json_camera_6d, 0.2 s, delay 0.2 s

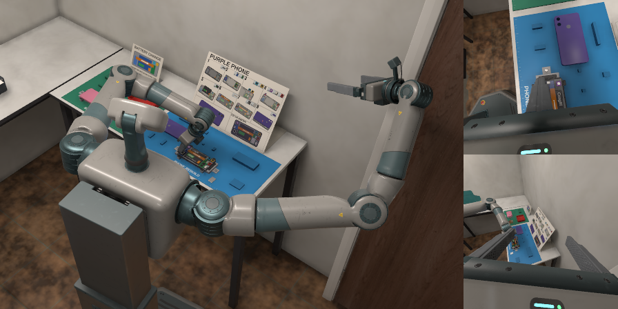R 363 -223 1580, -51 -24 83, 86 -22 46, 128. L -211 -24 2123, -41 43 81, 59 -55 59, 0. Base. Camera 1537, 5 -70 -71
{"right": {"position": [0.363, -0.223, 1.580], "rotation": [-0.074, -0.944, -0.320, 0.856, -0.225, 0.465], "gripper": 0.128}, "left": {"position": [-0.211, -0.024, 2.123], "rotation": [-0.698, -0.716, 0.027, 0.589, -0.553, 0.589], "gripper": 0.000}, "base": [0.000, 0.000, 0.000]}

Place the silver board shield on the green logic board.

{"right": {"position": [0.363, -0.223, 1.579], "rotation": [-0.073, -0.944, -0.321, 0.856, -0.225, 0.465], "gripper": 0.128}, "left": {"position": [-0.178, -0.012, 2.095], "rotation": [-0.415, -0.881, 0.228, 0.872, -0.313, 0.377], "gripper": 0.028}, "base": [0.000, 0.000, 0.000]}
